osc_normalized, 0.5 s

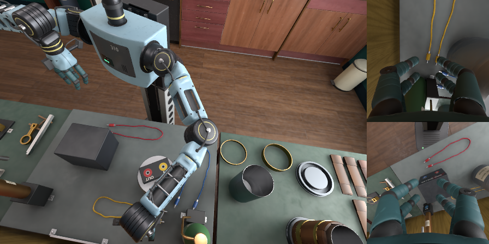R 279 -49 378, 0 0 -100, 0 100 0, 34, tips 19 -25 131, 19 25 131, -19 25 131, -19 -25 131. L 512 442 143, 0 -2 -100, -84 -55 1, 33, tips 19 25 131, 19 -25 131, -19 -25 131, -19 25 131. Base. Camera 469 530 846, -47 -25 -85, -53 85 4

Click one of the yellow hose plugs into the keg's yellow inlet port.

[-0.002, 0.000, 0.000, 0.000, 0.000, 0.000, 0.39, 0.000, 0.000, 0.000, 0.000, 0.000, 0.000, 0.000, 0.000, 0.000, 0.000, 0.000, 0.000, -0.035, -0.013, -0.200, -0.012, 0.000, -0.156, 0.40, 0.000, 0.000, 0.000, 0.000, 0.000, 0.000, 0.000, 0.000, 0.000, 0.000, 0.000, 0.000, 0.000, 0.000, 0.000]
